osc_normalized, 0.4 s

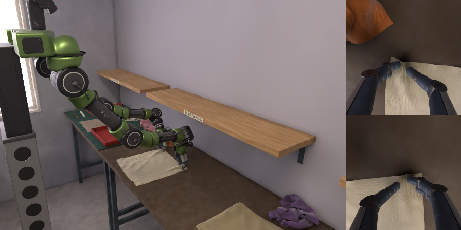R 674 -143 798, 7 -2 -100, -5 -100 1, 23, tips 0 -15 146, 12 16 146, -12 33 147. L 689 96 798, 7 0 -100, -5 -100 -1, 20, tips 0 15 145, 12 -14 147, -12 -32 147. Base. Camera -158 -1298 1607, 52 78 -33, 83 -56 0

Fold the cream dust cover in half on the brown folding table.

[0.001, 0.015, -0.002, 0.000, 0.000, 0.000, 0.80, 0.000, 0.038, 0.000, 0.000, -0.028, 0.000, 0.000, 0.021, -0.001, 0.001, -0.007, 0.001, 0.000, 0.000, 0.000, 0.85, 0.000, -0.037, 0.000, 0.000, 0.034, 0.000, 0.000, -0.024, -0.002, 0.000, 0.000, 0.000]
